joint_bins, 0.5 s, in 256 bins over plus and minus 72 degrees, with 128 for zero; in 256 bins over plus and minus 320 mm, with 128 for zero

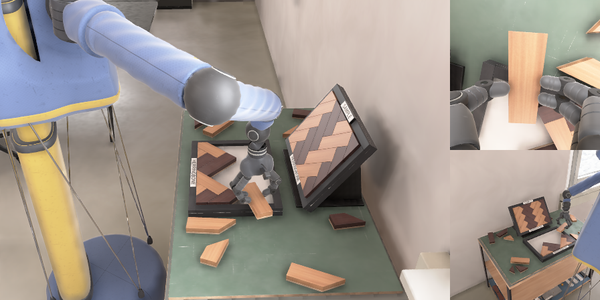R joints 85 71 -117 117 -61 -17 -44, 531 -473 97, 1 0 -100, -100 4 -1, 45, tips 0 -35 159, 15 32 160, -15 32 160. Torso joints 845. Base. Camera 19 -1576 1094, 28 78 -55, 94 -34 0

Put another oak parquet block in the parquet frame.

125 110 126 141 126 118 116 51 128 128 128 128 128 128 128 128 128 128 128 128 128
